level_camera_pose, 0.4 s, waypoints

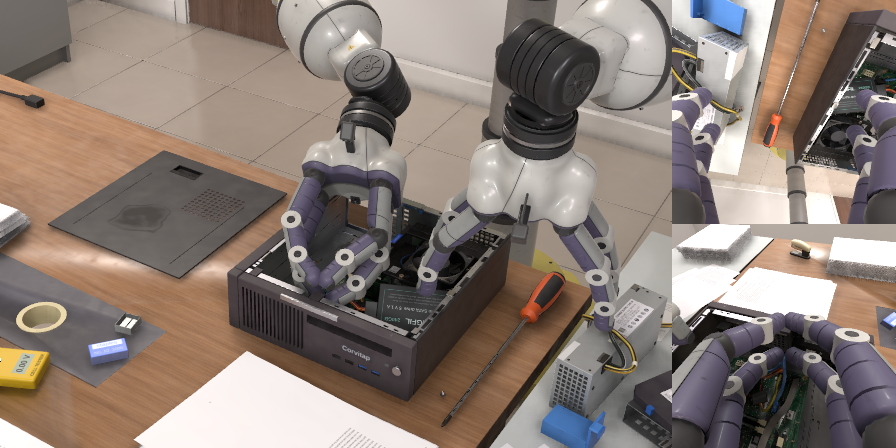R 4 835 1127, -22 46 -86, -97 0 25, 0, tips 29 -8 235, 29 12 236, -29 14 236, -29 -12 236. L 256 802 1086, 4 99 15, -96 0 29, 202, tips 30 115 234, 29 -115 234, -29 -116 235, -29 115 235. Camera 930, 1 55 84, 100 -2 0
R501709532478546414403500525000t500500500i500500500m500500500r500500500 L564700522504599515404500529202t500500500i500500500m500500500r500500500

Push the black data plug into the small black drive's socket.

R502708532478546414403500525000t500513494i500480491m500479491r500522490 L564700522504599515404500529201
